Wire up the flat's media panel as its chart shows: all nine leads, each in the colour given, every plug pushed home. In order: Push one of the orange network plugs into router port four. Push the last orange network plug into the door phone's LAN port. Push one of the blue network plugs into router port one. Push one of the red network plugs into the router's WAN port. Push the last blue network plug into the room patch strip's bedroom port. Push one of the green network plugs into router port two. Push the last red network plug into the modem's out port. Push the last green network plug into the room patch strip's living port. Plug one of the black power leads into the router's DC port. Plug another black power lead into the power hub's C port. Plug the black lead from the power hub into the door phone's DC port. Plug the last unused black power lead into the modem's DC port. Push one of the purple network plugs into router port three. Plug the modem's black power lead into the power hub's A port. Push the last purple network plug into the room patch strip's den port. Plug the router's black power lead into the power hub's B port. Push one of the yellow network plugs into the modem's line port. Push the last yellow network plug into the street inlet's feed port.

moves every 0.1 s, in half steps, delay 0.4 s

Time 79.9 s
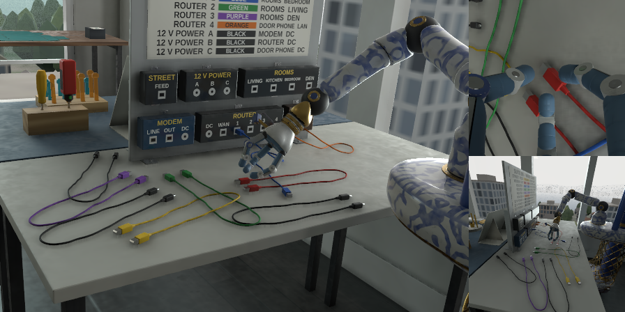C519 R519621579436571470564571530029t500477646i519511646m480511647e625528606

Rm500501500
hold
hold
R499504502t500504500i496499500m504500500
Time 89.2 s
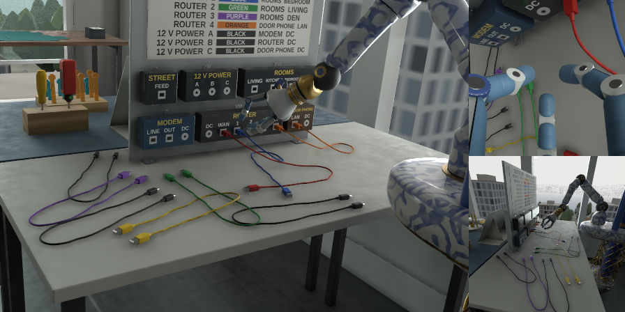C519 R517596603425563519562577486029t500478646i520511646m480511647e619496585

R517502476498442499500
R516506475500442500500
R516508473501442498500
R515510471501442498500e472568517
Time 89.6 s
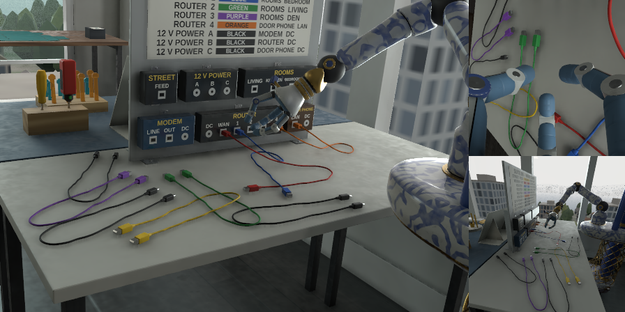C519 R522595596426565485564576514029t500478646i520511646m480511647e638512602

R515514471501442498500e459560511
R515516469501442496500e449544504
R514516467503442497500e438534499
R512518466502442499500e435530494
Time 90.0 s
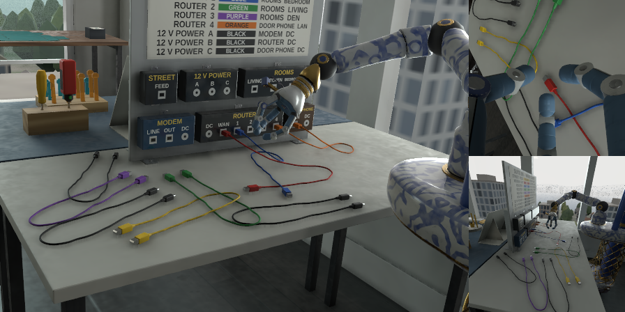C519 R526596589440567456553575540029t500478646i520511646m480511647e642531609

R513520464502442499500e428530489
R513524462502442499500
R513532462502442499500
R513538464504444499500
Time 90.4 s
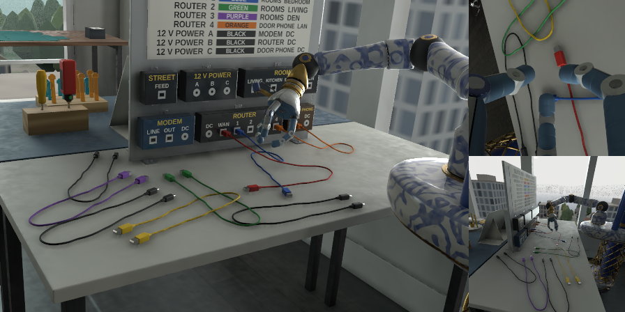C519 R530599581465568436532573560029t500478646i520511646m480511647e632541611

R508542471504450499500
R505542476502460499500e445530476
R505538483502476499500
R503530488502488499500
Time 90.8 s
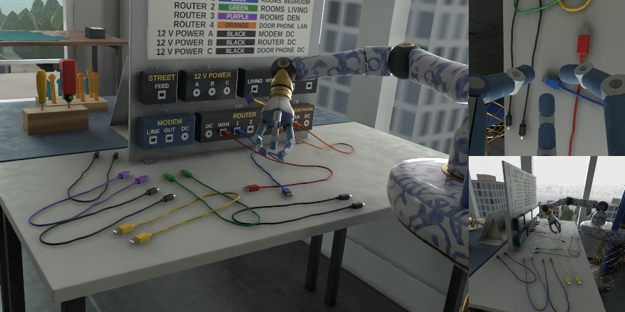C519 R534605573496569428503572569029t500478646i520511646m480511647e616546607

hold
R501502498500500500500
hold
R500500500
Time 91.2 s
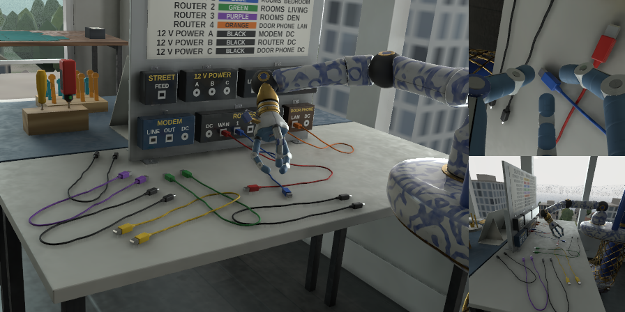C519 R536614568517571431483571569029t500478646i520511646m480511647e605552603

R502502501
R509506496
R518510495
R525518493500498500500
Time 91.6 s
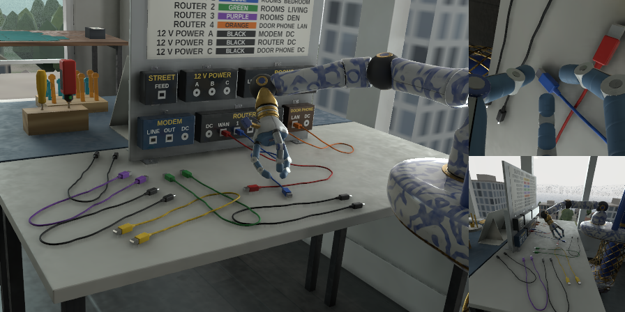C519 R536615567519571432482571568029t500478646i520511646m480511647e604553602

R528524491
R523524492
R514522496
R507520498
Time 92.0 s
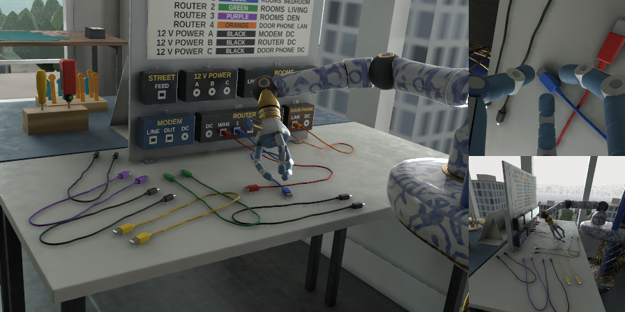C519 R538617567519571432482571568029t500478646i520511646m480511647e606553603

R502516501
R500510500e500514500
R500508500m500501500
hold
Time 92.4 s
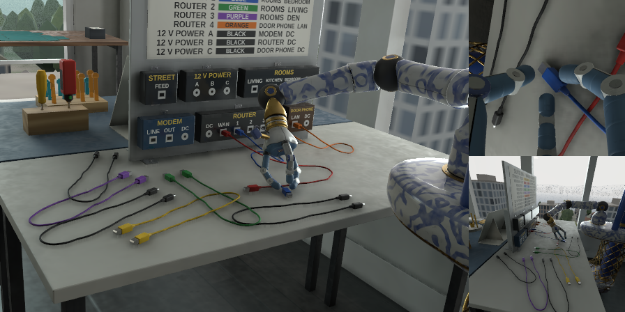C519 R543622565519571432481571568029t500478646i520511646m480511647e610554605

Ri500503501m499504501
Rm499505501
hold
Rt500504500i497501501m503502501
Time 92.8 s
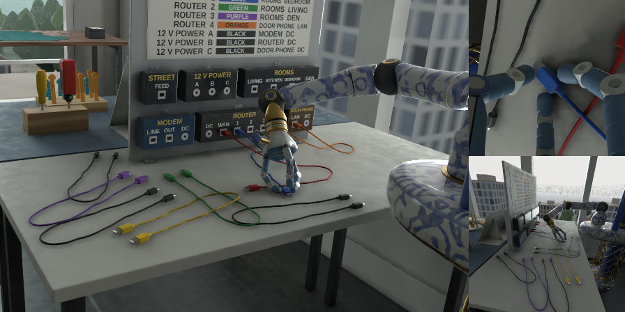C519 R543625565519571432481571568027t500478646i520509646m481508646e610557605

Rt500505500i496500501m504501501
R500506500t500505500m504500501
Rt500505500i495499500m505500500
Rt500505500i495500500m505500500
R499504498t500505500i495500500m505500500
Rt500505500i500503500m500503500
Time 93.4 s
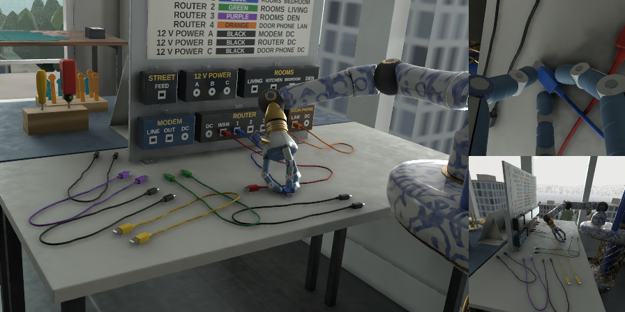C519 R543625566519571432481571568021t500482646i517508646m483507646e610557605

Rt500505500
Rt500501500i498501500m503502500
R500504500t500503498i493498498m508499498
R500500500t500506496i488495495m513496495
